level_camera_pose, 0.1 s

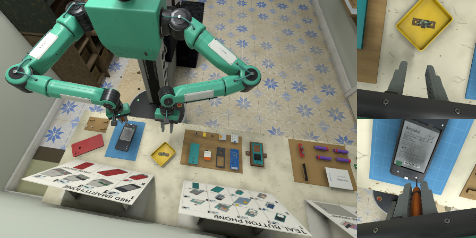R -311 860 466, 1 100 1, -96 1 -28, 15. L -71 832 394, -6 94 -33, -99 0 16, 31. Base. Camera 1751, -1 88 48, 100 2 0
R422715367501600501404501472015 L482708349494594467401500516031 B500500500

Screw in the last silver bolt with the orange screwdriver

R423715367501600501431501428000
